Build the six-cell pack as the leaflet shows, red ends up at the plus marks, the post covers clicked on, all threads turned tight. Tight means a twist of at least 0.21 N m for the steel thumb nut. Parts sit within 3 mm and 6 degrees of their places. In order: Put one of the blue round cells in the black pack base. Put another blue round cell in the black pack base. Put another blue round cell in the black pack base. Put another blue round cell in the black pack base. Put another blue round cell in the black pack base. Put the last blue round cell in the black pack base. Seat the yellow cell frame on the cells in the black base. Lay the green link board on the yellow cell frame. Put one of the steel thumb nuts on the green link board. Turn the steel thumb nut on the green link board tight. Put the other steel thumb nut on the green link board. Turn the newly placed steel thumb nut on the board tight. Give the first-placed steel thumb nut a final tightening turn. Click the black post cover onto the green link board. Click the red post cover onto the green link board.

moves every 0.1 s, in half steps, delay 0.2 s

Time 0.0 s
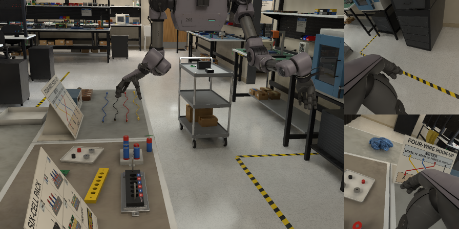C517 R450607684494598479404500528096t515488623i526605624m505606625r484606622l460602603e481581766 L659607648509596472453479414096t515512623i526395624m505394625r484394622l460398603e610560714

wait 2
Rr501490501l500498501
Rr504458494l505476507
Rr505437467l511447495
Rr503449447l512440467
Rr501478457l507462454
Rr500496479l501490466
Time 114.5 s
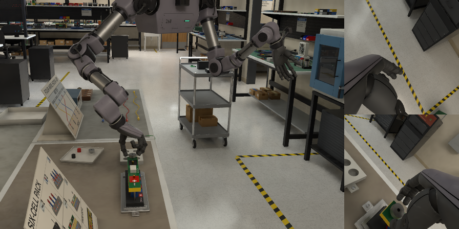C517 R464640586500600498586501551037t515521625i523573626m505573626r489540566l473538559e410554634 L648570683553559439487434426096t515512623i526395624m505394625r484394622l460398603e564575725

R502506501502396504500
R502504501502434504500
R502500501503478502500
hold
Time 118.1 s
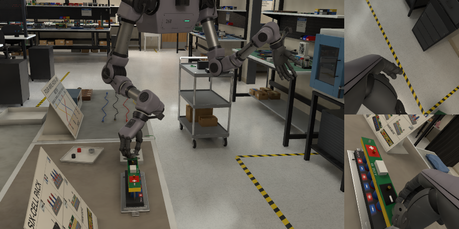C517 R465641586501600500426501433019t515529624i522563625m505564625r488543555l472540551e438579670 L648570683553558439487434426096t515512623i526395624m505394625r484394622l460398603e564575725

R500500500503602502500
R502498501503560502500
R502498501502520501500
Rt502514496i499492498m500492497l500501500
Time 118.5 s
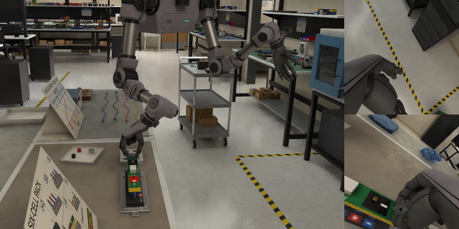C517 R465641586501600499400501507019t515529624i522563625m505564625r488543555l472540551e451580655 L648570682553558439487434426096t515512623i526395624m505394625r484394622l460398603e564575725

Rt502512496i499493498m500493497
Rt501508498i500495499m500495498
R502500501500498500500t500503500i500498500m500499500l500499500
R500500500500494500500t500501500i500500499m500501500
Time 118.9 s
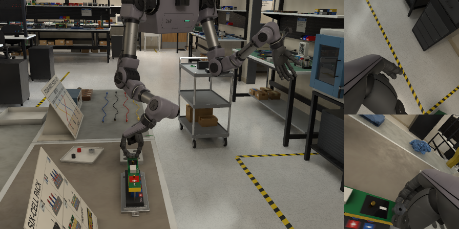C517 R465641586500600500401500516020t515529624i522564626m505564625r488543555l472540551e453579653 L648570683553559439487434426096t515512623i526395624m505394625r484394622l460398603e564575725

R500496500500484500500t500499500i500500499
R502494501500468500500i500501500m500501500
R502494501500434500500i500501500
R499496502500404500500t500497500i500503500m500503500
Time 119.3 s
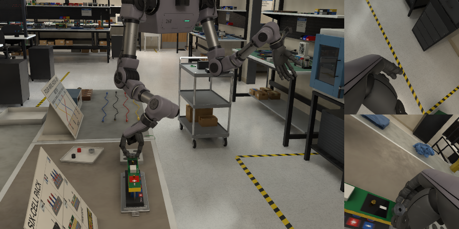C517 R465640586500600500400500507023t515527625i522565625m505565626r488543555l472539551e452579654 L648570683553559439487434426096t515512623i526395624m505394625r484394622l460398603e564575725

R499496502500390500500t500494500i501507500m500507500r500499503l500499503
R500498500498390499500i501507500r500497506l500499504
R500500500498388499500i500504500r500497507l501498505
R499500502498386499500r500499506l500499505
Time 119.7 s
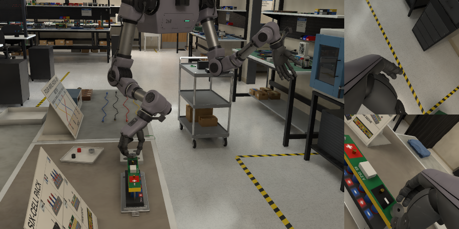C517 R465639586500600501420500440032t515523625i523571626m505571626r488542557l473539553e443580667 L648570683553559439487434426096t515512623i526395624m505394625r484394622l460398603e564575725

R499500502500386497500m500500499r500500505
R499498502500388497500i500499500l500500503
R499498502500388497500
R497498500500392497500
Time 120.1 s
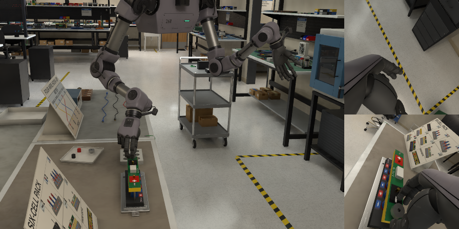C517 R465640586499600501492501400037t515521624i523573626m505573625r489540565l473538558e422572674 L648570683553559439487434426096t515512623i526395624m505394625r484394622l460398603e564575725

R498498499500402497500
R500498497502412497500
R498498499502416497500
R498498499501418498500
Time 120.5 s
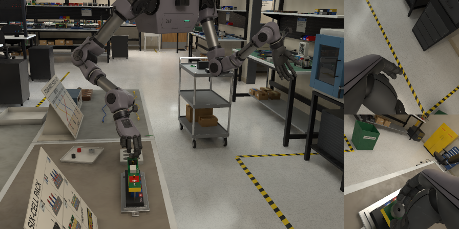C517 R465640586499600500564501423036t515521624i523572626m505573625r489540566l473537559e404559664 L648570683553559439487434426096t515512623i526395624m505394625r484394622l460398603e564575725

R498498499501420498500
R501498498503418500500
R500496497503414500500
R501496498504408498500
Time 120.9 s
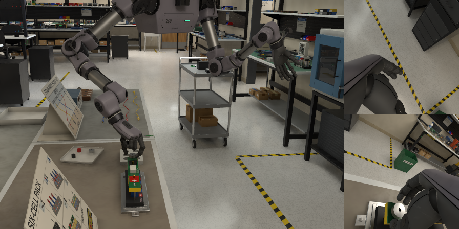C517 R464640586499600499597501475036t515521624i523572626m505573625r489540566l473537559e398549647 L648570683553559439487434426096t515512623i526395624m505394625r484394622l460398603e564575725

R501496498503398500500
R501498498503392500500
R501500498503386500500
R501502498502388501500
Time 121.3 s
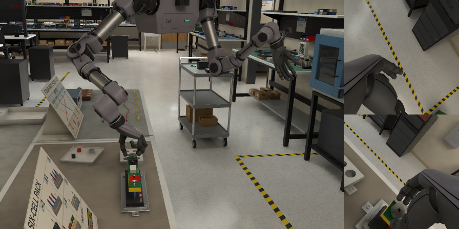C517 R464640586499600498589501545036t515521624i523572626m505573625r489540566l473537559e407552636 L648570683553559439487434426096t515512623i526395624m505394625r484394622l460398603e564575725

R501506498503386502500
R503506500503396502500
R503500500502440504500
R500498500502480504500
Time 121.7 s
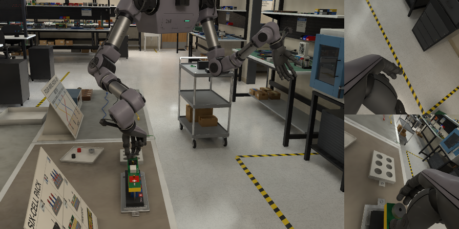C517 R464641586501600499526500597036t515521624i523572626m505573625r489540566l473537559e429564631 L648570683553559439487434426096t515512623i526395624m505394625r484394622l460398603e564575725

hold
hold
R500500500499504502500t500503500i500497500m500499501
R500500500499506502500t500506500i499494500m500495501
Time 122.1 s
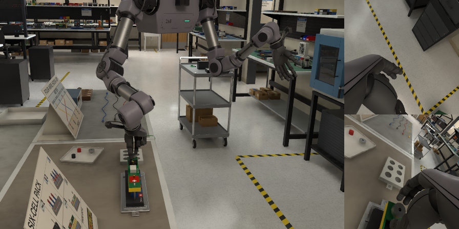C517 R464641586500600500509500600036t515521624i523572626m505573625r489540566l473537559e437568630 L648570683553559439487434426096t515512623i526395624m505394625r484394622l460398603e564575725

R500500500500506500500t500509500i499491500m500492500
R500500500500510500500t500505500i499494500m500493500
R499500502500518500500t500502500i499494500m500494500
R499502502500532500500t500499500i500498500m500495500
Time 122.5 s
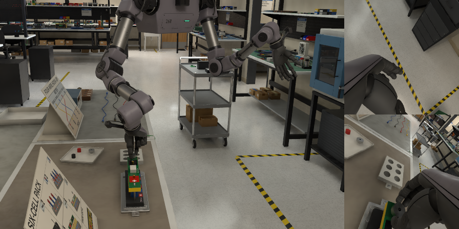C517 R465641586500600500513500599024t515527625i522565626m505567626r489540566l473537559e437567630 L648570683553559439487434426096t515512623i526395624m505394625r484394622l460398603e564575725

R500502500500564500500t501508498i500496499m500498499l500500499
R500500500498594499500t502515496i500494498m500496497r500500497l500500498
R498498499498610499500t502520494i499490496m500494496l500500497
R500498500500612497500t502518495m500492497r500500497
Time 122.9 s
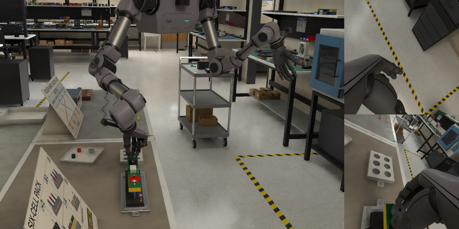C517 R465641586499600500548501588021t515527625i522564626m505564626r489540566l473537559e430565631 L649570683553559439487434426096t515512623i526395624m505394625r484394622l460398603e564575725

R500498500500614497500t503517495i499489497m500491497r500500497l500500498
R500498500500610497500l500500498
R500500500498600499500r500500497l500500498
R500500500498590499500r500501497l500500498
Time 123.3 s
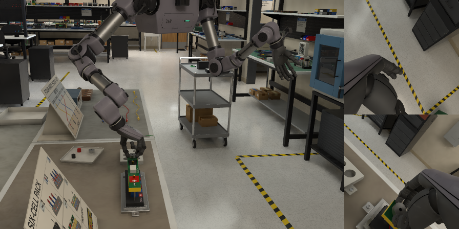C517 R464641586498600500597501524020t514529624i522564626m505564625r489540561l473537556e408554636 L648570683553559439487434426096t515512623i526395624m505394625r484394622l460398603e564575725

R500500500498586499500
R500500500498582499500r500501498l500501498
R500500500497578500500
R502500501497580500500r500501498l500501498
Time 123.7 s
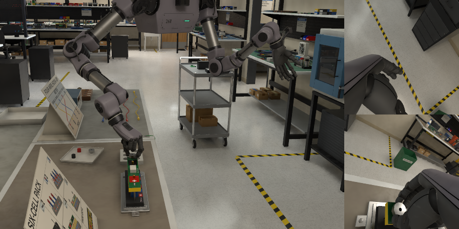C517 R465641586499600501591501458020t515529624i522564626m505564625r488541558l473537554e399551647 L648570683553559439487434426096t515512623i526395624m505394625r484394622l460398603e564575725

R502500501497588500500
R502500501497592500500
R502500501496600502500r500501499l500501499
R500500500498608503500
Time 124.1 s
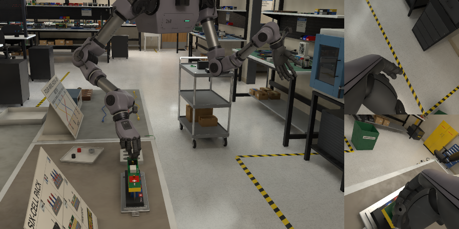C517 R465641586500600501549501413020t514529624i522564626m505564625r488542556l473539552e404560664 L648570683553558439487434426096t515512623i526395624m505394625r484394622l460398603e564575725

R500500500499612502500
R501500498499614502500
R501500498499614502500
R502500501500612503500
